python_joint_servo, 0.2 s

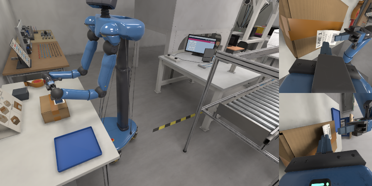R joints -1 18 80 63 -105 7, 499 -18 134, -21 86 -47, 0 48 88, 0. L joints 5 11 101 51 -108 14, 496 88 155, 1 -75 -67, 0 -67 75, 0. Torso joints 682. Base. Camera 474 1246 870, -46 -71 -53, -86 51 6
right.servo_j([-0.013, 0.308, 1.402, 1.101, -1.832, 0.130])
right.gripper.move(0.000)
left.servo_j([0.093, 0.195, 1.766, 0.896, -1.880, 0.240])
left.gripper.move(0.000)
torso.move(0.682)
base.move(0.000, 0.000, 0.000)

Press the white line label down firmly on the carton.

right.servo_j([-0.015, 0.307, 1.401, 1.071, -1.833, 0.127])
left.servo_j([-0.001, 0.178, 1.724, 0.867, -1.779, 0.251])
